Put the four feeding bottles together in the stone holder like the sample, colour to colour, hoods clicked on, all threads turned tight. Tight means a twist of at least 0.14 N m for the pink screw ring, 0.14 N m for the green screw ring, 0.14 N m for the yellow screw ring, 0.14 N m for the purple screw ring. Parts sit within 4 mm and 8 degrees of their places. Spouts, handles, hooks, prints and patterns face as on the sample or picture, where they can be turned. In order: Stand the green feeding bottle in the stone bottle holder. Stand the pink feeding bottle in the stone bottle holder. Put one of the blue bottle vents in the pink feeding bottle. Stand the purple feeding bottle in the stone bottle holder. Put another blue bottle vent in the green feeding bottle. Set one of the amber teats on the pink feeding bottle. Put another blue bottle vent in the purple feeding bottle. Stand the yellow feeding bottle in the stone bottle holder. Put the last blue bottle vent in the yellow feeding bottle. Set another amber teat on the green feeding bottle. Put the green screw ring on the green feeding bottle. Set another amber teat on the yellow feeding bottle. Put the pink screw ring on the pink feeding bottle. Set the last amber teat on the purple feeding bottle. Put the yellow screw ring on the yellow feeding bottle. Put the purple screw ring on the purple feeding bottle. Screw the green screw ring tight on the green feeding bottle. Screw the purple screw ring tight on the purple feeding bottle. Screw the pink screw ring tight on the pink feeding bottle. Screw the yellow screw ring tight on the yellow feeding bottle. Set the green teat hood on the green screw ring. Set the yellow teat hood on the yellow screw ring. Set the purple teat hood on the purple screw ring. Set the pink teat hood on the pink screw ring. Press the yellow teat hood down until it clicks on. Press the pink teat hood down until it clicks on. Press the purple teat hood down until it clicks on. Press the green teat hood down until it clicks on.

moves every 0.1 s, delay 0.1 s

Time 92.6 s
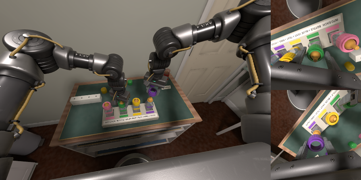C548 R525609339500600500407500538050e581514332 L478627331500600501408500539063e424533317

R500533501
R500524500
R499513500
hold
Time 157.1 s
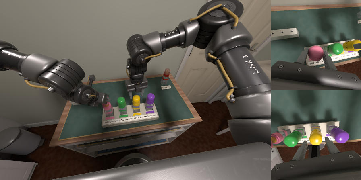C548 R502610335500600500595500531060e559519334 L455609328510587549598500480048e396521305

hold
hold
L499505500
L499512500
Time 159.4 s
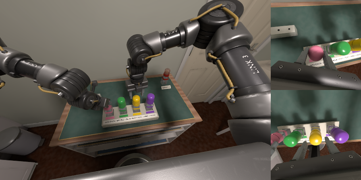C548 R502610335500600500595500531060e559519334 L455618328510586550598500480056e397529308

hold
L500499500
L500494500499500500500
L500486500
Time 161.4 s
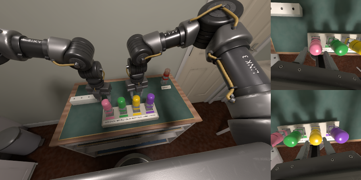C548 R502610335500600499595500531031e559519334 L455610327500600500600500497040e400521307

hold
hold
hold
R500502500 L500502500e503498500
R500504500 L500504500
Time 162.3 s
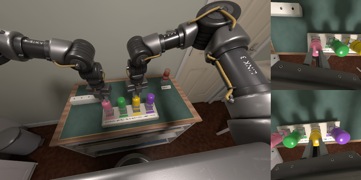C548 R501612336500600500595501531021e559521336 L455612327500600501600500497021e401521308

R500518501 L499518501
R500520501 L499519501
L499520501
R501520502
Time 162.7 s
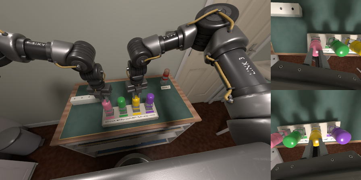C548 R501613337499600501595501531020e558522337 L454613328500600502600500497020e400522310

R501520502
hold
hold
R501513502 L498513501
R501505502 L499505501
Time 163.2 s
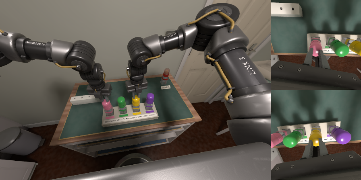C548 R501612337498600501595501531020e559521337 L454612328500600502600500497021e400522309

R503492502 L501491502
R507478502 L506477502e508476494
R518473502 L518472502e521468495
R531477502 L531477502e532474501
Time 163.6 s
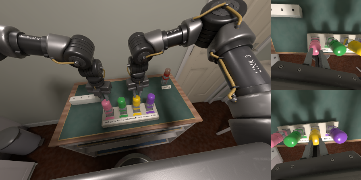C548 R504606335500600499595500531021e563516333 L458606327501600500600499497021e404514305

R545490505 L544490504500500501500
R550499510 L550499509
R542511509 L542511509
R530517506 L530518506
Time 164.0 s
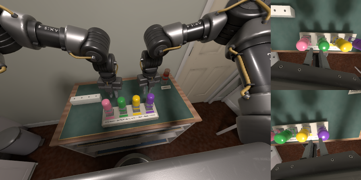C548 R520605339499600499595501531021e578516332 L473605330499600500600501497021e419513310

R515520501e512511502 L515520501
R505519500 L505519500
R500517499 L500517500
R499516500 L500516500
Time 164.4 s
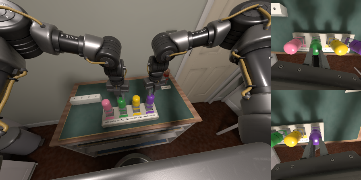C548 R525612339500600499595500531021e582520334 L478612331500600500600500497021e424519313

R500514501 L501514500
R501518500 L500517500
R501519501 L499519501
R501520502 L498520502
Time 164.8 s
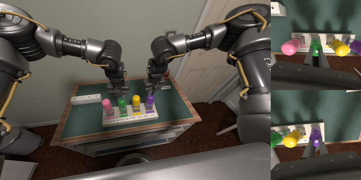C548 R525613341500600501595500531020e581522336 L478613332500600502600500497021e424520315

hold
hold
R501513502 L499513502
R501506502 L499505502
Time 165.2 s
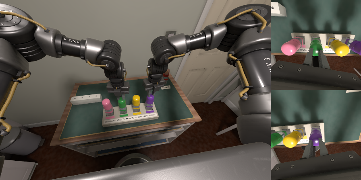C548 R525613341500600501595500531020e581522336 L478613332500600502600500498021e424520315

R501496502 L499495502
R501487501 L499486501e500486495
R500485500 L500485500
L500490498
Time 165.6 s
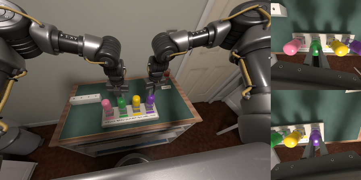C548 R525609339500600499595500531021e582518332 L478609331500600500600500497021e424516311

hold
hold
hold
R500501501
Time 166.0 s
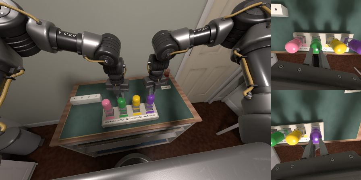C548 R525608339500600499595500531021e582518332 L478608331500600500600500497021e424516312

R500499499500500500540 L500499499500500500540
R501495498501500500540 L499495497500500500540
R503490497501500500540e503490495 L498490497500500500540
R509482495500500500537e509477488 L493482492500500500530
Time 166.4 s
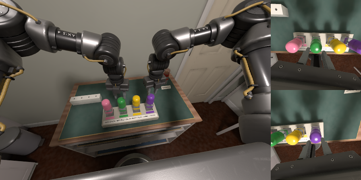C548 R525607339500600500595500531048e583517332 L478607330500600500600500497055e423515311

R517476490e516472483 L487476486
R525474484e527475480 L479474477
R530477479 L476477472
R529482481 L477482473
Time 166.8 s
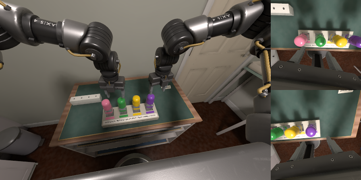C548 R534597334500600500595500531070e592507325 L471597323500600501600500497071e415508306

R524486486 L482486479
R517491491 L487491487
R510495494 L491495492
R504498497 L496498496
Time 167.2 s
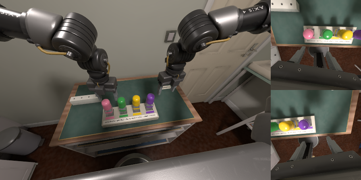C548 R541593330500600500595500531070e600505320 L465593317500600501600500497071e408504302

hold
hold
L500500500
hold
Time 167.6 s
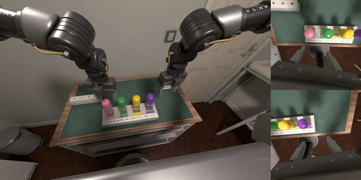C548 R542593329500600500595500531070e600505320 L465593316500600500600500497071e408504302

hold
R500500499
hold
hold
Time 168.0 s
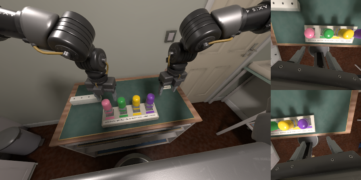C548 R542593329500600500595500531070e600505320 L465593316500600500600500497071e408504302

hold
hold
R500500500
done
